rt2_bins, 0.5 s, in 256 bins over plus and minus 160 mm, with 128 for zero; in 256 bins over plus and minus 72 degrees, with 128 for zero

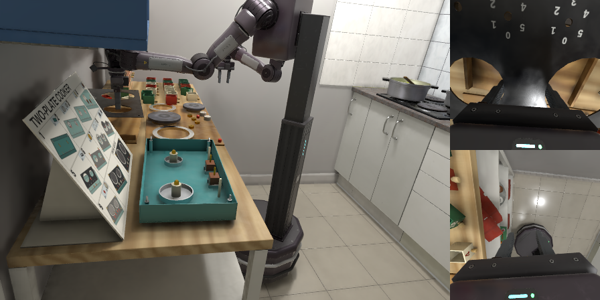R 466 -278 100, 0 0 -100, -62 -78 0, 46. L 515 544 103, 0 0 -100, 71 -70 0, 81. Base. Camera -479 1482 496, 41 -82 -40, -87 -48 10

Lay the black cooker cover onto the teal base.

0 128 128 128 128 128 128 149 64 89 141 128 128 147 95 128 128 128
